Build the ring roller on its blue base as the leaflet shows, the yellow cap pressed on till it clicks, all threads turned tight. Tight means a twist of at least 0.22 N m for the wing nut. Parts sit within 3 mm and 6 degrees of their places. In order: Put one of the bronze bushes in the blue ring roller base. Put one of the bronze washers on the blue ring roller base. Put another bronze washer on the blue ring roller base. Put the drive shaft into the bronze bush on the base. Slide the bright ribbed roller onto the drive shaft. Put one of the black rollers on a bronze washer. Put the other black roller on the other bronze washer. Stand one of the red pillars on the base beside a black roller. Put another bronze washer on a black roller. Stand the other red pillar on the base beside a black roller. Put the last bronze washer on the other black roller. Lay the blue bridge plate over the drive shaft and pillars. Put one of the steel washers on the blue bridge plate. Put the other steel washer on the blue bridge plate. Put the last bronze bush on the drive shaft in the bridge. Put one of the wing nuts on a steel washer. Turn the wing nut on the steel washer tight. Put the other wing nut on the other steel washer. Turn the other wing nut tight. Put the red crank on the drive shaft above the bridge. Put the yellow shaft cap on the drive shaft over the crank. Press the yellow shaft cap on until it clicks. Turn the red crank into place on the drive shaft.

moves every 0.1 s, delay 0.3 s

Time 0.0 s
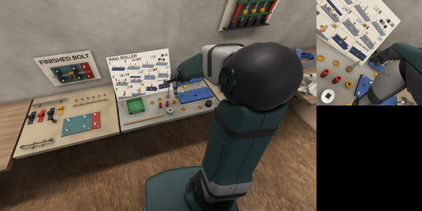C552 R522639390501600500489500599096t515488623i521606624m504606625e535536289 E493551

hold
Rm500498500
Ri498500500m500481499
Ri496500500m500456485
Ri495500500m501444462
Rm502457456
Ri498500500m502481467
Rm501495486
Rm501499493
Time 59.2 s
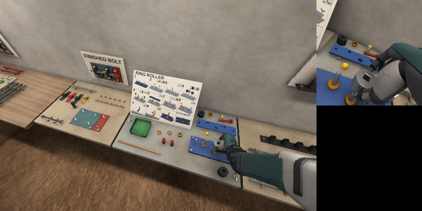C550 R576669328487596527555484582024t515520624i515573625m506545563e557547247 E566549

R500508500
R500506500
R500506500
R500509499
R500511499
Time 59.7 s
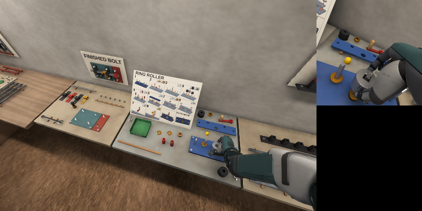C550 R576676328487595527555484582024t515520624i515573625m506545563e558551252 E566549

R500511500
R500511500
R500508500
R500504499
R500501499
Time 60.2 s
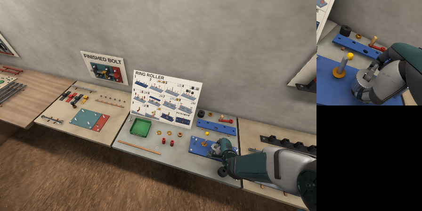C550 R576681328487595527555484582024t515520624i515573625m506545563e560555256 E566549

hold
hold
R500500500t501514497i501487497
Rt500505499i500496499
Rt500499500i500501500
Rt500497500i500503500
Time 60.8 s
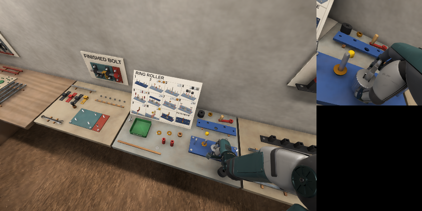C550 R576683328487595527555484582024t516520624i515573625m506545563e560556257 E566549

Rt500495500i500504500
Rt500494500i501506500m500499505
Rt500496500m500498507
Ri500503500m500498508
Rm500500506
R500496500m500501504
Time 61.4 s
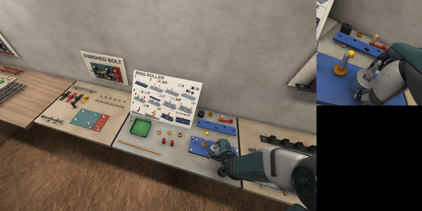C550 R576683328487595527555484582033t515514624i515579625m506544565e560556257 E566549

R500492499
R501485498
R502481494499501500500t500501500m500500501
R505484479496502501500
R508490464493504502500
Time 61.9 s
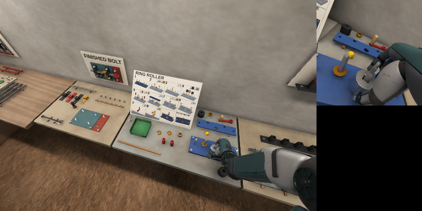C550 R576680328487595527555484582035t515513624i515581625m506544573e560553255 E566549

R510496455492506503500
R511500454493506503500
R510506459493506502500
R508510468494505502500
R505512482
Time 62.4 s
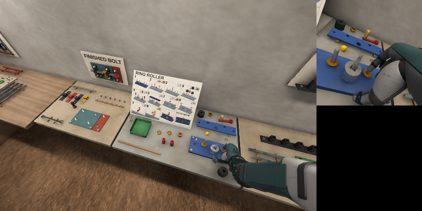C550 R579675312485597519561494579034t515513624i515581625m506544574e559545242 E566549

R503511493
R501507499
hold
hold
hold
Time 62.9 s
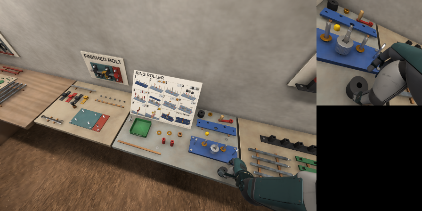C550 R582680300484598514565500576034t515513624i515581625m506544574e562546243 E566549

R500509501
R499517501
R499520501
R500517500
R500511499
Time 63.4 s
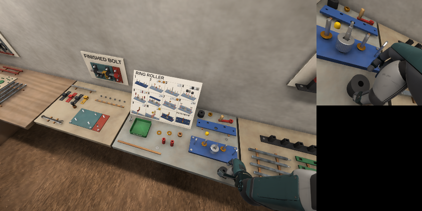C550 R581683301484598514565500576034t515513624i515581625m506544574e563548246 E566549

hold
hold
Rt500505500i500495500
hold
Ri500495500
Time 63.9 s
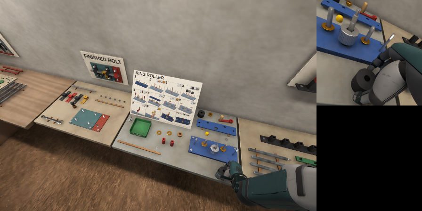C550 R581688301484598514565500576034t515513624i515581625m506544574e565552251 E566549

Rt500504500i500495500
Ri500495500
Rt500504500i500498500
Ri501496499
Rt500508499i501491499m500500497
R500499500t501512498i502487498
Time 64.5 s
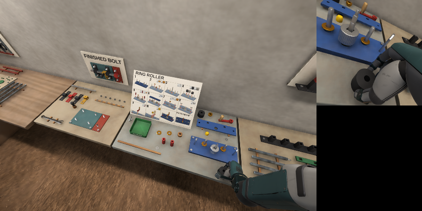C550 R581688301484598514565500576025t515519624i515574625m506544574e565552250 E566549

R500495500m500500497
R500490500t501514497i501486497m500500497
R499483500m500500497
R497478500500499500500m500500497
R485471502500496500500m500500497
R473467507500492500500
R471469520500491500500m500500497
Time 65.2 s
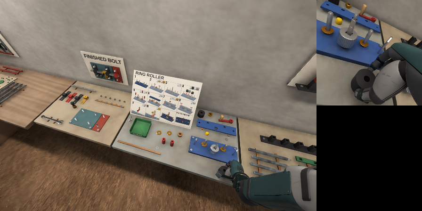C550 R581682301484598514564500577023t515520624i515573625m507544568e562547245 E566549

R475475533500491500500
R482481544500492500500m500500497
R487484549500494500500
R491485550500495500500
R493488549500496500500m500501499
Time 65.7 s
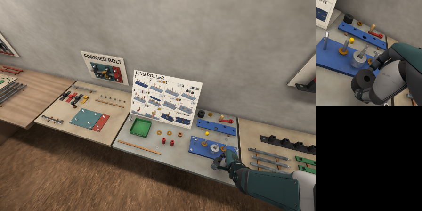C550 R570669311483598511553500585023t515520624i515573625m507544565e553542238 E566549

R494494542501497500500
R496501532
R497506518501499500500
R499509506
R500506499
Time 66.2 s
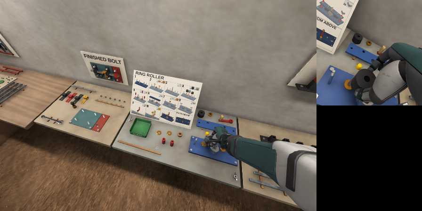C550 R566664335482598509547500588024t515520624i515573625m507545563e553547248 E566549

hold
hold
hold
R500501500
R499504500501500500500
